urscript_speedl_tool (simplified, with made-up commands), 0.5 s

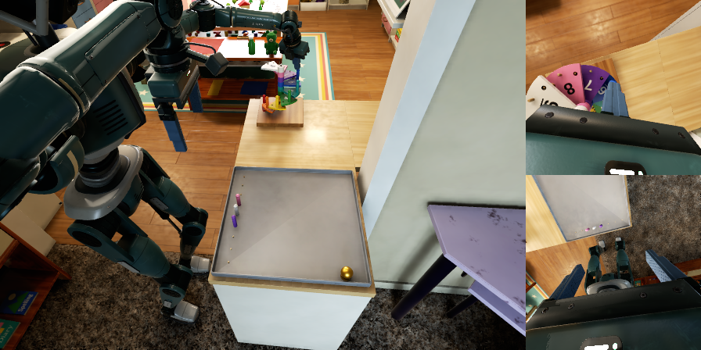R -157 332 443, 0 100 0, -10 0 -100, 110. L 120 574 1145, 21 93 30, 81 1 -58, 0. Base. Camera 801, -3 74 68, 100 4 0

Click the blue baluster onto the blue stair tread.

right: speedl(in_tool([0.000, 0.000, 0.000, 0.00, 0.00, 0.00]), a=5)
right: rq_move(0)
left: speedl(in_tool([-0.014, 0.000, 0.035, 0.00, 0.00, 0.00]), a=5)
left: rq_move(254)
set_base([0.000, 0.000, 0.000])
